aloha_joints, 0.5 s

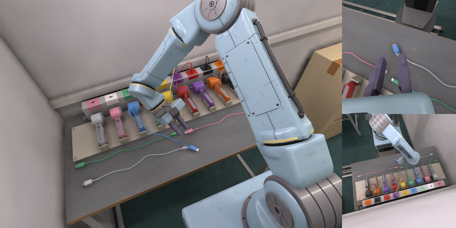R joints 1 48 36 109 -54 95 -7, 401 124 109, -57 -39 -72, -52 85 -5, 24. Torso joints 526. Base. Camera 18 260 640, 65 -19 -73, -36 -93 -8
[0.025, 0.838, 0.628, 1.897, -0.942, 1.650, -0.124, 0.33, 0.526, 0.000, 0.000, 0.000]

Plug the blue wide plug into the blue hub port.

[-0.036, 1.026, 0.560, 1.859, -1.031, 1.732, -0.206, 0.33, 0.527, 0.000, 0.000, 0.000]
